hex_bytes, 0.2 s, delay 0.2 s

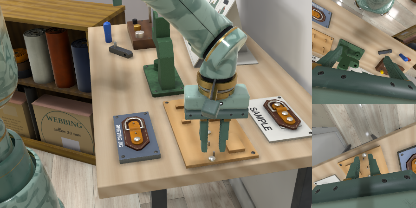R 92 458 592, -1 100 0, -100 -1 1, 23. L -128 266 964, 0 100 0, -42 0 91, 110. Camera 499, -2 52 85, 100 4 0

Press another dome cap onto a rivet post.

7FA80283A800800800CA2800801800800800800000
